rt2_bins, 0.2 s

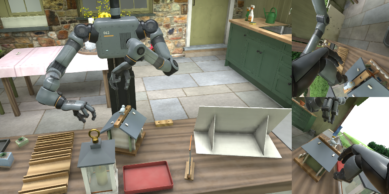R 614 -188 1035, 6 40 -92, 20 89 40, 40, tips 17 19 124, 26 75 125, 6 75 124, -13 40 67. L 493 -13 1132, 42 -7 -91, 38 92 10, 40, tips 17 -18 124, 26 -75 125, 6 -75 124, -13 -41 67. Base. Camera 1574 -22 1640, -87 11 -47, 15 99 -3

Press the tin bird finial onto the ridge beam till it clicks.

0 128 128 128 128 128 128 148 128 128 128 128 128 128 128 128 128 128 128 128 125 128 131 128 128 128 149 128 128 128 128 128 128 128 128 128 128 128 128 128 128 128
